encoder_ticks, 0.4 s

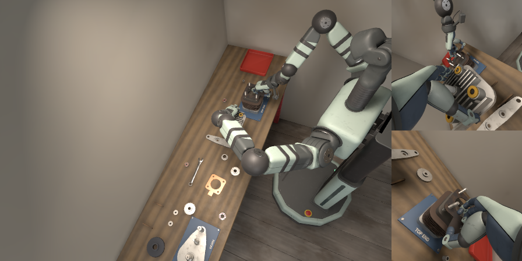R joints 128 6 46 119 41 18 2, 468 -26 154, -2 -1 -100, 97 24 -2, 21, tips 14 16 91, 14 62 92, 5 37 57, -9 35 51. L joints 147 49 26 107 23 -41 -97, 465 223 252, 0 0 -100, -24 97 0, 81, tips 13 12 102, 17 -97 98, 3 -97 100, -10 -98 98. Torso joints 775. Base. Camera 51 688 1393, 41 -24 -88, -76 -63 -18
3510,2118,2572,3397,2512,2258,2065,21,14,16,91,14,62,92,5,37,57,-9,35,51,3719,2604,2347,3264,2312,1587,941,81,13,12,102,17,-97,98,3,-97,100,-10,-98,98,775,0,0,2048

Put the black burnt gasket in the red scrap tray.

3572,2152,2606,3409,2536,2190,2057,6,14,20,89,15,57,90,5,37,57,-9,35,51,3718,2604,2347,3265,2312,1589,941,81,11,-14,105,17,-81,103,4,-87,102,-10,-95,99,777,0,0,2048
